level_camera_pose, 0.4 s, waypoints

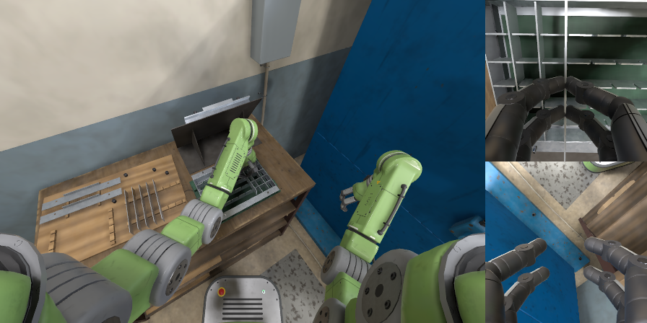R 417 661 287, 0 100 0, -97 0 22, 40, tips 18 -28 146, 18 28 147, -18 28 147, -18 -28 147. L 10 687 448, 2 100 -1, -88 1 -48, 0, tips 19 4 146, 18 -7 146, -18 -6 146, -18 5 146. Base. Head 0 53. Camera 768, 0 80 60, 100 0 0
R604665322500600500403500522040t500500500i500500500m500500500r500500500 L502672362502600499412501452000t500500500i500500500m500500500r500500500 B500500500 E500500

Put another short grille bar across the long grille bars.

R604665322500600499403500522040t500500501 L502674362503600499412502452000t500472481i500539470m500540469r500460469
